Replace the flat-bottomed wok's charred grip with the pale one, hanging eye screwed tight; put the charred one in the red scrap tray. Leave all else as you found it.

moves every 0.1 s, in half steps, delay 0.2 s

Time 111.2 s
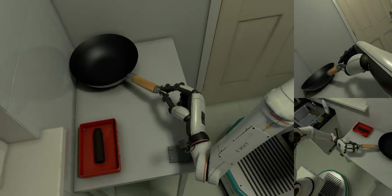C557 R504672363429524566561475575000t521562675i533577677m508576678r486558585l470557576e587588319

R502498499429522561500
R504498499429520561500
R504498499427520562500t505529487i496482492r500502499l500501499
R504498499429520561500
R504496499431520560500
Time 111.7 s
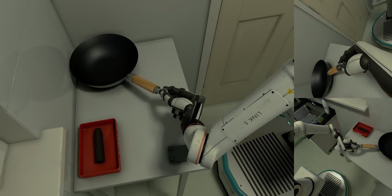C557 R504673363429524566564561547000t521562675i533577677m509575677r486559581l469558573e598574327

R504496499429520561500r500502499
R504496499434520557500
R504496499443516552500
R506498500460510536500
R509498501483504517500
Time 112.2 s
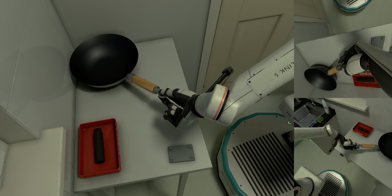C557 R503672363430525566519597483000t521562675i533577677m509575677r486561580l469559572e617561339

R506500500
hold
hold
R503498503501500502500t503516494i498490496m499490495
R503498501500500504500t500501500i500499500m500499500
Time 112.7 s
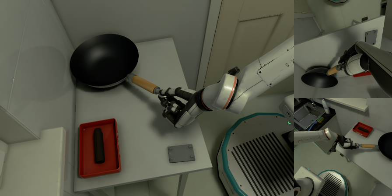C557 R504673363429526565507595470000t521562675i533577677m509575677r486561579l469559572e623559342

Rt500499500i500501500m500501500
R503498501t500499500i500502500m500502500
Rt500499499i500502499m500502499
R503500501503500497500t500499500i500502500m500502500
R506498498521494481500t501490500i500508500m500508500r500499502l500499502
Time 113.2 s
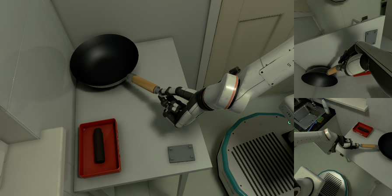C557 R504672363428525565505595469000t520559675i534579678m509578678r486561579l469559572e624559342

R510494492540486464500t501481501i500513501m500514501r500497508l501497507
R510492488554480452500t501479501i500513501m500514501r500498505l501498505
R510492488566478443500t500488501m500509500r500498509l502497505
R510494488571478439500t500497501i500503500r500498507l501498504
R508494488571478439500r500499507l501498504
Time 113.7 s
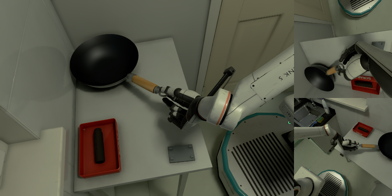C557 R506671361428525564536593503033t521539676i534593678m509593678r486559586l469557578e617561338

R507494491573478438500t500501500
R504494494573478438500l500500502
R501496497573478438500l500501502
R500498500573476438500
R498500501571476439500
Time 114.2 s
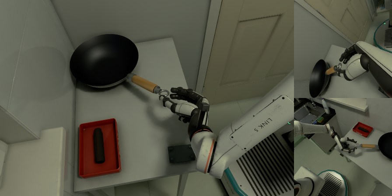C557 R508670358429527565570535562035t521538677i534594678m509595678r486557594l470554583e600573325

R495502504572476441500
R492504507572474441500
R491504510572474441500t500503500i500497500m500498500
R490504512570476441500t500505500i500495500m500495500
R488504513568476442500t500505500i500495500
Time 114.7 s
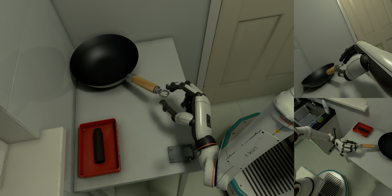C557 R506671359429527565547449572035t521538677i534594678m509594678r486558594l470555584e589586317

R490506512563478446500t500505500i500495500m500495500
R493504509550482457500t500504500i500495500m500495500
R496502506529488476500t500504500i500495500m500495500
Rt500504500i500494500m500495500
R501498502502498499500t500504500i500494500m500495500
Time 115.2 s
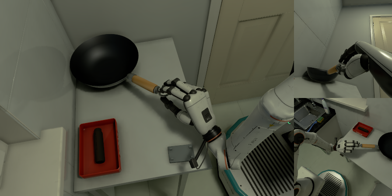C557 R504672361430526566499406535019t521546677i534586678m509587678r486558594l470555584e584590321

R503498501t500504500i500494500m500495500
Rt500505500i500494500m500495500
R503500501497502503500t500505500i500499499m500495500
R501498502479508519500t500505500m500495500
R501498502458514537500t500505500m500498500
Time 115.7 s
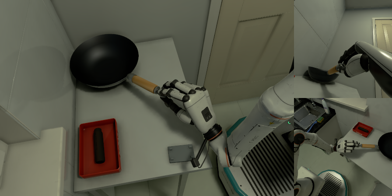C557 R504672362429525566497406534005t522552677i534578679m509579678r486558594l470555584e584590323

R503498501444520551500t500505498i499497499m500497498
R503500503437524558500t502518493i498490497m499490495r500500497l500501498
R503498503432526562500t504530487i497485495m498483491r500500496l501501496
R503498503429526561500t504531486i497485494m498481490r500500496
R504498500431524560500i497485494r500500496l501501496
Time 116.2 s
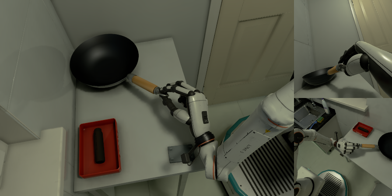C557 R504672362429524566541439567000t521560675i533575677m509577678r486558592l469556583e585591319

R504498499431524560500t504528487r500500496l501501497
R504498499428522559500r500500496l501501497
R504496499430520559500r500501496l500501497
R504496499431522560500
R504498499429520561500i496485493r499501496l500501497
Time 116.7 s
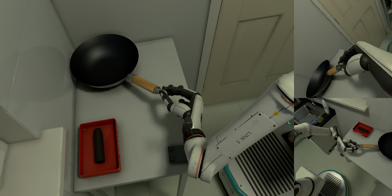C557 R504672363430524567571522567000t522561674i534575677m510575677r486558586l470557577e591582322

R504496499429520561500
R504496499431520560500r499501497l500501497
R503496497432520562500
R504496499432518562500r500502498l500501499
R504496499440516557500
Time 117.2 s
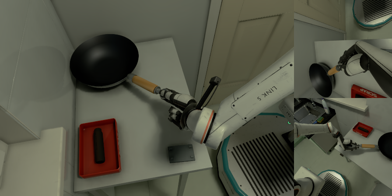C557 R504673363431525568545588514000t521561674i534574677m510576677r486559581l469559573e607567333

R506496498451512546500
R506498498471506526500
hold
R504498500501498502500
Rt505527488i496485493r500501499
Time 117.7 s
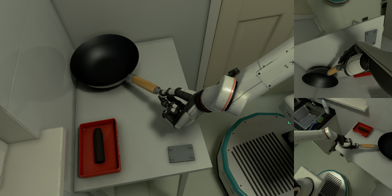C557 R504673362430526566507595469000t521561674i534574677m510575677r486560580l469560572e622559341

R506496500
R513498495
R522498490
R529496485
R532496483
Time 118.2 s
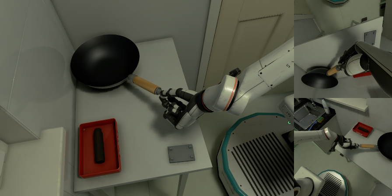C557 R505673361430527566507595469000t522561674i534574677m510575677r486561579l469560572e623559341

R532496482
R530496482
R530498482
R530498482
R528496483
